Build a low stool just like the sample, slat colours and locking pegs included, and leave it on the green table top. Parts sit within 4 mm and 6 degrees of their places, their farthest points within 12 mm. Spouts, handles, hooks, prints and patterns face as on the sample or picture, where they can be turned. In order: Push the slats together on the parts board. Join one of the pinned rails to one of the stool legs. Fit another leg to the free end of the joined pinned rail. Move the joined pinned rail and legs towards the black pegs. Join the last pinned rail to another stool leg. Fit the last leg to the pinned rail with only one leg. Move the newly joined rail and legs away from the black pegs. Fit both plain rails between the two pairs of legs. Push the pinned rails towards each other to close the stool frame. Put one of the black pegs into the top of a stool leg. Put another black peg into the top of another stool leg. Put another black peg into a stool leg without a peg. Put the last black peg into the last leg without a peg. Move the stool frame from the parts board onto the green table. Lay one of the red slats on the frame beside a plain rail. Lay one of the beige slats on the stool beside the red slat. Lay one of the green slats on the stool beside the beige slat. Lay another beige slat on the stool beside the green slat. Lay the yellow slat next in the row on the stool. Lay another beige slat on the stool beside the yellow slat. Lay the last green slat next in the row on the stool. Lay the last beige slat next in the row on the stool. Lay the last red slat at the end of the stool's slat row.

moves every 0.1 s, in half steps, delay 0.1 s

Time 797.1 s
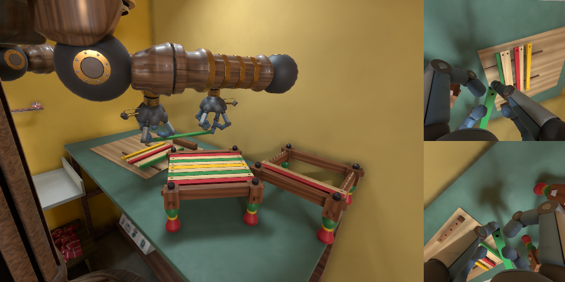C521 R510581497499600503440502420016t500499679i534500632m500534632r466500632e550504399 L441580464487596526402484508016t500501680i534500632m500466632r466500632e380497521

R589480418498524501500e534490410 L571480483501526497500
R587486417498526501500t500510494e531496407 L573486482499526498500t500490494
R586490416498526501500e526496410 L577490482501526497500
R583496415497526502500e519502411 L577494482501526497500
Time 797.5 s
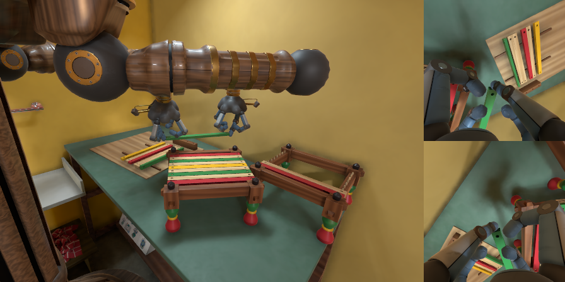C521 R531578479500600503425502433016t500499679i534500632m500534632r466500632e557502376 L457577461492596528405484527016t500501679i534500632m500466632r466500632e392495516

R583496415498526501500e515502412 L580494483501528497500
R583496415498526501500e510502412 L583494484501528497500t500490494
R582496413498526501500t500510494e508502411 L585494485500528496500
R581496411498528501500e502500417 L589494483500528496500
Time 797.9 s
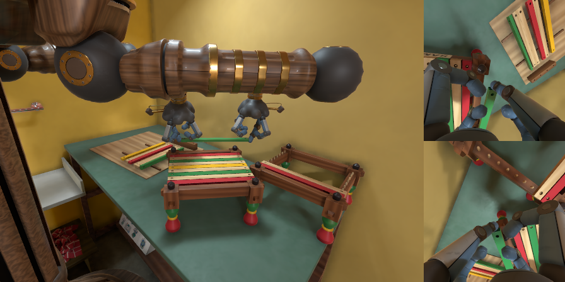C521 R551577460500600502413501450016t500499679i534500632m500534632r466500632e560502355 L475576457498596529413484546015t500500679i534500632m500466632r466500632e403495509

R578496411498528501500e498500419 L590494482500528496500
R578496411500528500500e495502421 L593494482500528496500
R578494411500528500500t500511494e491502423 L598494482500528496500t500490493
R577494412498528501500e490502432 L601494480501530497500
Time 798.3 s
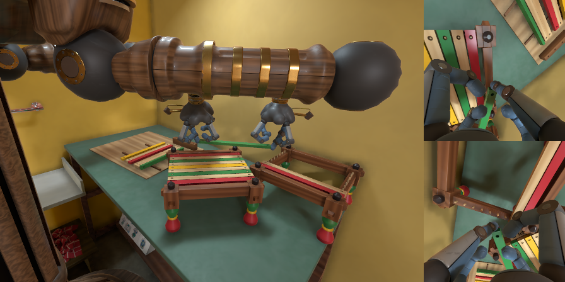C521 R570576440500600502405501470016t500499679i534500632m500534632r466500632e558501335 L495576453504596528424484563015t500500679i534500632m500466632r466500632e414495502

R576496410498528501500t500511493e487502436 L603494479501530497500
R576496410500528500500t500511493e485496435 L607494479500530496500
R575494408500530500500t500511493 L611494477499532494500t500489493
R573492409500530500500 L614492475500532496500e560510435
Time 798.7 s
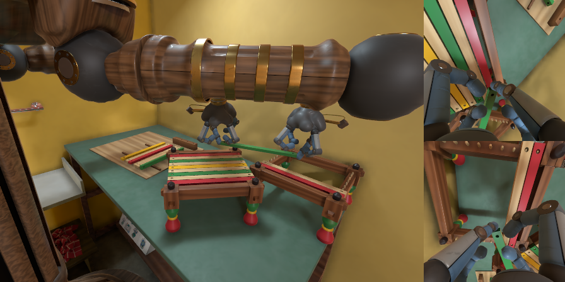C521 R589576420500600502400500492015t500500679i534500632m500534632r466500632e555501319 L518575450510596527441484579015t500500678i534500632m500466632r466500632e426496491

R573494409500530500500e485502456 L618492473500532496500e564506426
R573496409500530500500e485496460 L621492471500532496500t500488493e561514420
R569496414500530500500 L622492469499532494500e564514409
R561500420500528500500t500511493 L615500468499530494500
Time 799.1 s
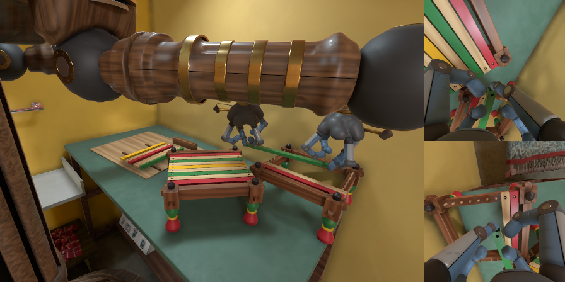C521 R606575399500600502401500515015t500500679i534500632m500534632r466500632e551500309 L545575445515596523461485591014t500499678i534500632m500466632r466500632e439498473

R543520442499520498500 L587520475502522495500t500490494
R522542469499512498500 L551542481502514495500
R504544491500506500500 L523546487
R495534503 L507534492499504494500t500490494
